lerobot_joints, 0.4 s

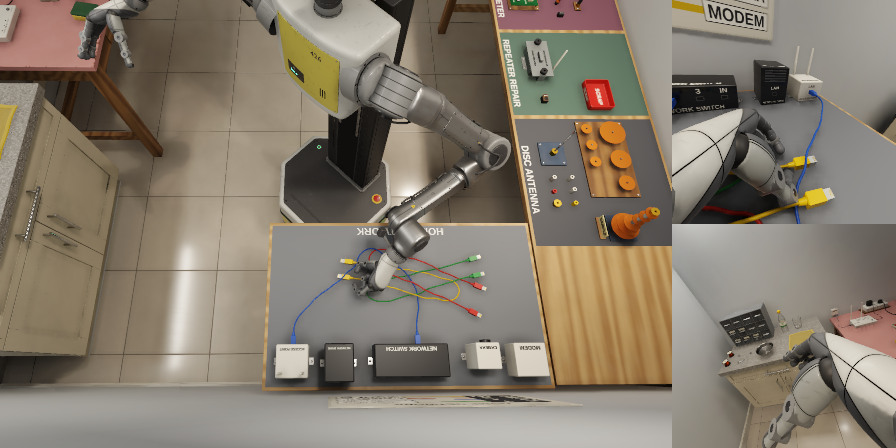R joints -36 109 60 134 -113 70 -40, 492 -338 435, 65 42 -63, 48 -87 -8, 104, tips 9 -10 133, 25 112 135, 7 113 135, -11 113 131. L joints -39 40 2 128 24 -31 69, 368 439 14, 40 -52 -76, -79 -61 0, 15, tips 16 -29 122, 18 -73 124, 7 -47 80, -11 -43 71. Torso joints 732. Base. Camera 614 568 1277, -25 -22 -94, -71 71 2
{"right_j1.pos": -35.5, "right_j2.pos": 108.9, "right_j3.pos": 60.0, "right_j4.pos": 134.4, "right_j5.pos": -112.5, "right_j6.pos": 69.8, "right_j7.pos": -40.2, "right_grip.pos": 100, "right_thumb_x.pos": 8.8, "right_thumb_y.pos": -9.9, "right_thumb_z.pos": 133.1, "right_index_x.pos": 24.9, "right_index_y.pos": 112.2, "right_index_z.pos": 134.9, "right_middle_x.pos": 6.5, "right_middle_y.pos": 112.7, "right_middle_z.pos": 135.3, "right_ring_x.pos": -11.4, "right_ring_y.pos": 113.1, "right_ring_z.pos": 131.3, "left_j1.pos": -39.4, "left_j2.pos": 40.0, "left_j3.pos": 2.1, "left_j4.pos": 127.5, "left_j5.pos": 24.4, "left_j6.pos": -31.0, "left_j7.pos": 69.5, "left_grip.pos": 14, "left_thumb_x.pos": 16.1, "left_thumb_y.pos": -28.9, "left_thumb_z.pos": 122.3, "left_index_x.pos": 17.5, "left_index_y.pos": -72.7, "left_index_z.pos": 123.5, "left_middle_x.pos": 6.6, "left_middle_y.pos": -46.6, "left_middle_z.pos": 80.2, "left_ring_x.pos": -10.7, "left_ring_y.pos": -43.3, "left_ring_z.pos": 70.9, "t1.pos": 732.1, "forward.pos": 0.0, "left.pos": 0.0, "turn_left.pos": 0.0}

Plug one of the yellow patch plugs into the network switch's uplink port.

{"right_j1.pos": -35.5, "right_j2.pos": 108.9, "right_j3.pos": 60.0, "right_j4.pos": 134.4, "right_j5.pos": -112.6, "right_j6.pos": 69.8, "right_j7.pos": -40.2, "right_grip.pos": 100, "right_thumb_x.pos": 8.8, "right_thumb_y.pos": -9.9, "right_thumb_z.pos": 133.1, "right_index_x.pos": 24.9, "right_index_y.pos": 112.2, "right_index_z.pos": 134.9, "right_middle_x.pos": 6.5, "right_middle_y.pos": 112.7, "right_middle_z.pos": 135.4, "right_ring_x.pos": -11.4, "right_ring_y.pos": 113.1, "right_ring_z.pos": 131.4, "left_j1.pos": -37.2, "left_j2.pos": 38.0, "left_j3.pos": 0.6, "left_j4.pos": 127.3, "left_j5.pos": 22.3, "left_j6.pos": -33.0, "left_j7.pos": 69.5, "left_grip.pos": 14, "left_thumb_x.pos": 15.9, "left_thumb_y.pos": -28.8, "left_thumb_z.pos": 122.2, "left_index_x.pos": 17.2, "left_index_y.pos": -72.5, "left_index_z.pos": 123.4, "left_middle_x.pos": 6.6, "left_middle_y.pos": -46.7, "left_middle_z.pos": 80.4, "left_ring_x.pos": -10.7, "left_ring_y.pos": -43.7, "left_ring_z.pos": 70.7, "t1.pos": 732.2, "forward.pos": 0.0, "left.pos": 0.0, "turn_left.pos": 0.0}
